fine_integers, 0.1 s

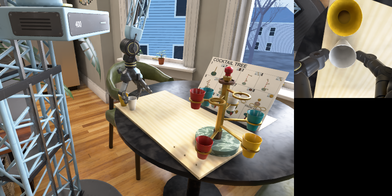R 247 380 83, 0 0 -100, 59 80 0, 52, tips 0 -40 176, 30 121 160, 0 36 178, -30 121 160. Base. Camera 452 -564 513, -11 91 -41, 99 12 -1
24687,37974,8346,-9827,-29809,-6,5231,0,-3973,17575,3034,12135,15995,0,3589,17784,-3034,12134,15996,0,0,0

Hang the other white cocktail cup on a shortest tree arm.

24665,37979,8364,-9824,-29805,-8,3578,0,-3273,17475,3034,12035,16095,0,2589,17584,-3034,12034,16096,4,-28,-2
